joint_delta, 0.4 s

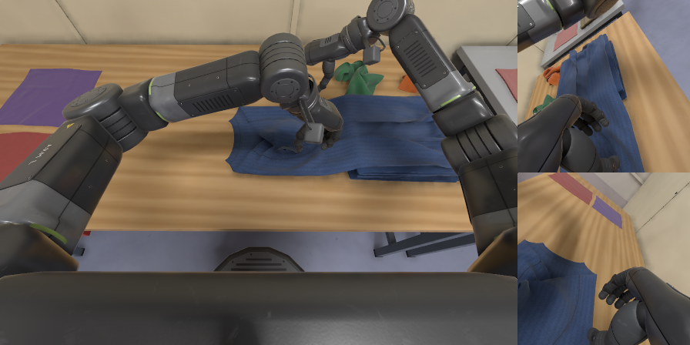R joints 64 32 -48 76 89 -77 -44, 558 -128 959, 2 9 -100, 26 96 9, 44, tips 15 17 124, 21 76 125, 4 76 125, -13 76 122, -28 79 109. L joints 73 9 -74 104 66 -76 14, 363 -119 959, -1 9 -100, -26 96 9, 44, tips 15 -17 124, 21 -77 126, 4 -77 125, -13 -77 122, -28 -79 109. Torso joints 303. Base. Head 0 60. Camera 75 3 1375, 47 0 -88, 0 -100 0

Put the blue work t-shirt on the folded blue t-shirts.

R502499499500498499502500t500499500i500500500m500500500l500500500 L500500500501500500500500t500500499i500500500m500500500r500500500l500500500 B500511500
